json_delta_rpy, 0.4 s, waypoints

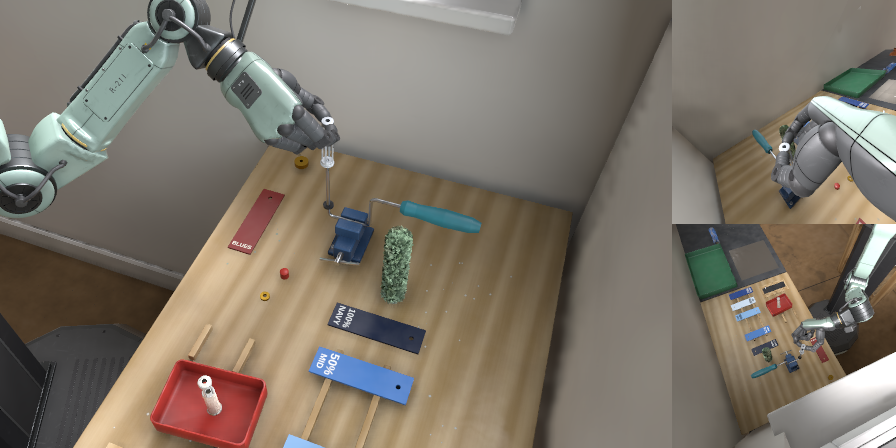R 640 61 253, 71 15 -68, 21 -98 0, 5, tips 23 38 128, 24 70 131, 8 54 76, -13 51 68. Base. Camera 611 -632 859, 3 64 -76, 100 -6 -1

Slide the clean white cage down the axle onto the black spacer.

{"arm": {"position": {"x": -0.4, "y": 0.0, "z": -37.8}, "rotation": {"roll": 0.1, "pitch": 0.0, "yaw": -0.1}, "grip": 0.00, "thumb": {"thumb_x": 0.6, "thumb_y": 4.7, "thumb_z": -1.8}, "index": {"index_x": 1.0, "index_y": -4.8, "index_z": -2.3}, "middle": {"middle_x": 0.0, "middle_y": -0.7, "middle_z": 0.6}, "ring": {"ring_x": 0.0, "ring_y": 0.0, "ring_z": -0.1}}, "base": {"forward": 0.3, "left": 0.0, "turn_left": 0.0}}
